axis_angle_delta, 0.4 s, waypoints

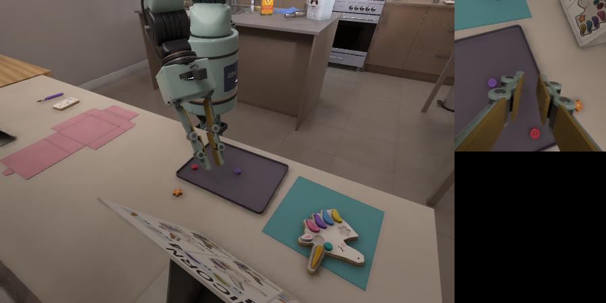R 395 -559 80, 49 -25 -83, -45 -89 0, 23. Camera 677 -951 486, -40 67 -62, 86 51 0

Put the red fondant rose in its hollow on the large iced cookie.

position: -6.7 1.1 -1.6; rotation: -0.20 -0.33 -0.92 6.0
